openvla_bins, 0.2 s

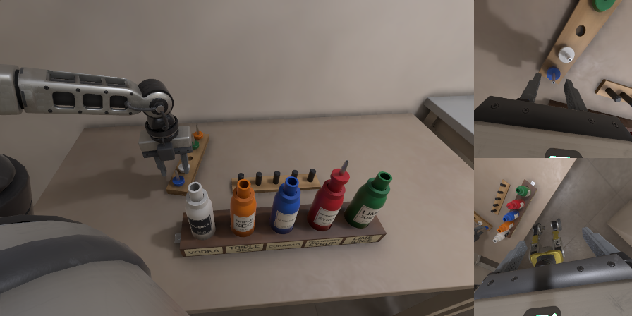R 324 -63 68, 0 71 71, 81 42 -42, 110. L -162 30 601, 0 71 70, 99 -12 12, 46. Base. Head 36 45. Camera 1306, 0 -71 -71

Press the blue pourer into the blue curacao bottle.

128 128 128 128 128 128 255 128 128 128 128 128 128 107 128 128 128 128 128
